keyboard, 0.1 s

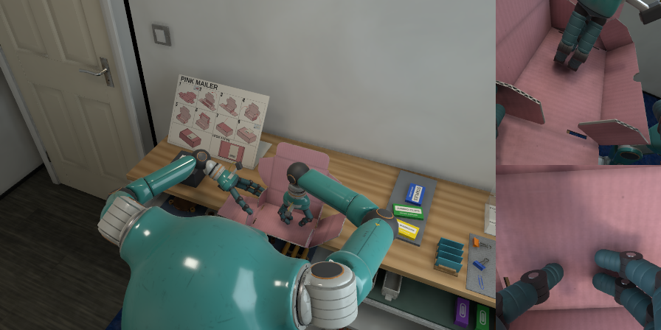R 151 1052 923, 3 100 6, -91 0 42, 25, tips 0 -22 144, 12 22 144, -12 20 145. L 11 992 965, 79 48 -39, -26 -31 -92, 126, tips 0 75 145, 12 -77 145, -12 -74 147. Base. Camera 1890, -1 65 76, 100 1 0

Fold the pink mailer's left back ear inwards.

R> x6 thumb 0 -2 1 index 0 2 1 middle 0 2 0 L> d11 f3 s3 x1 index 0 1 1
